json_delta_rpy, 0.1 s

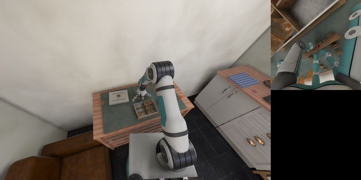R 618 101 51, 7 2 -100, 96 27 7, 23, tips 0 -19 147, 113 -37 129, 12 16 147, -12 16 147, -111 -36 131. Base. Camera 20 185 899, 64 -2 -77, -3 -100 0

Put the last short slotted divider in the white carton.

{"arm": {"position": {"x": 0.0, "y": 0.0, "z": -1.0}, "grip": 0.08, "thumb": {"thumb_x": 0.0, "thumb_y": 1.5, "thumb_z": 0.0}, "middle": {"middle_x": -1.3, "middle_y": -1.3, "middle_z": 0.0}, "ring": {"ring_x": 0.8, "ring_y": -1.1, "ring_z": 0.1}}}
